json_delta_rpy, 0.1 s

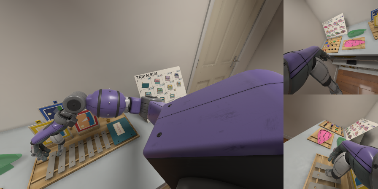R 532 -129 84, -6 21 -98, 69 71 11, 26, tips 15 27 124, 21 67 125, 4 68 125, -12 68 122. L 290 380 362, 0 0 -100, -100 0 0, 96, tips 15 12 123, 21 -106 124, 4 -106 125, -13 -107 122. Base. Head -65 30. Camera 140 -82 464, 36 -79 -50, -91 -42 0

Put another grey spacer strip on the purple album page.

{"right": {"position": {"x": 4.3, "y": 3.7, "z": 0.4}, "rotation": {"roll": -1.5, "pitch": -0.9, "yaw": 1.3}, "grip": 0.26}}
